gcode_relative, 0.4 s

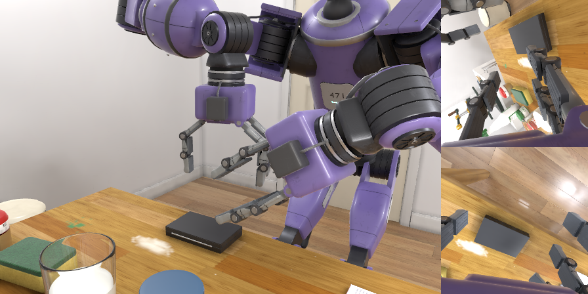R 552 -51 83, 1 0 -100, -30 95 0, 128. L 662 37 113, -3 -82 -56, 11 56 -82, 49. Camera 1085 300 312, -80 -54 -26, -56 83 1

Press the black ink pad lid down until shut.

T1 G91 G1 X-16.8 Y-0.9 Z39.6 A0.0 B0.0 C0.0 S127.4
T2 G91 G1 X1.2 Y16.5 Z41.8 A-0.3 B-0.4 C0.1 S80.0
